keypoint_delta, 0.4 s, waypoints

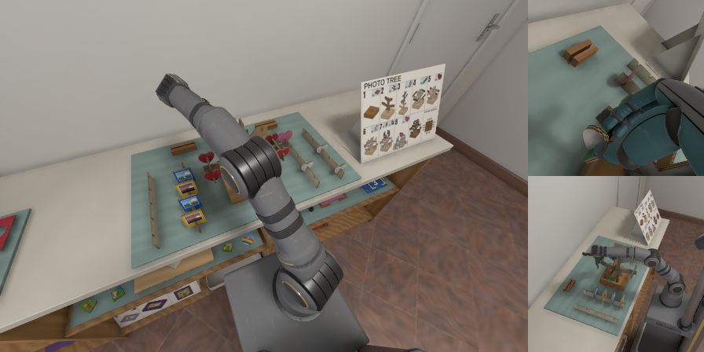R -146 424 541, -6 99 10, 90 1 44, 16, tips 12 25 105, 18 54 105, 3 54 105. Base. Head -23 51. Camera 577, 0 78 63, 100 0 0

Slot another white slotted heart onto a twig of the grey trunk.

R512453507496500495502500503t500500500i500500500m500500500 B500500500 E501500
